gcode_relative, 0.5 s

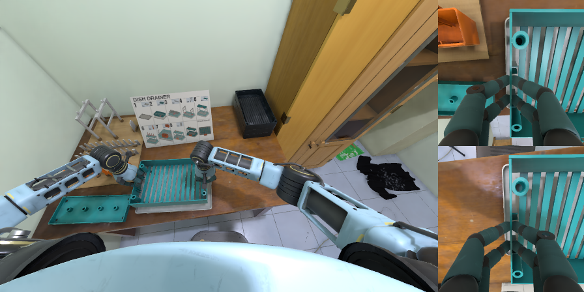R 390 70 101, 0 0 -100, -9 100 0, 0, tips 19 -6 129, 19 6 130, -19 6 130, -19 -5 130. L 363 396 102, 0 0 -100, 8 -100 0, 0, tips 19 5 130, 19 -7 130, -19 -6 130, -19 5 130. Base. Camera 125 5 754, 57 2 -82, 3 -100 0

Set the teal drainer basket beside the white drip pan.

T1 G91 G1 X0.1 Y-1.9 Z-2.9
T1 M100 (thumb) 0.0 -0.8 0.9
T2 G91 G1 X1.1 Y-1.3 Z-2.6 A0.0 B0.0 C0.0 S0.2
T2 M100 (thumb) 0.0 0.1 1.0
